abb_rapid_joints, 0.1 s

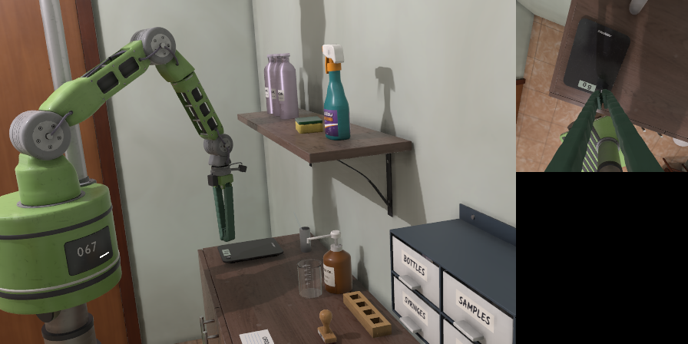R joints -73 55 100 0 26 0, 233 538 103, 0 -1 -100, 96 -29 0, 0. Torso joints 163. Camera 1307 -832 711, -54 81 -22, 84 54 -8
MoveAbsJ [-73.2,55.2,99.6,-0.2,25.5,0.2], vmax, fine, tool0;
g_MoveTo 0.0;
Set_torso [163.3];

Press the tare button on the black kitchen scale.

MoveAbsJ [-73.3,59.5,98.9,-0.2,21.7,0.3], vmax, fine, tool0;
g_MoveTo 0.3;
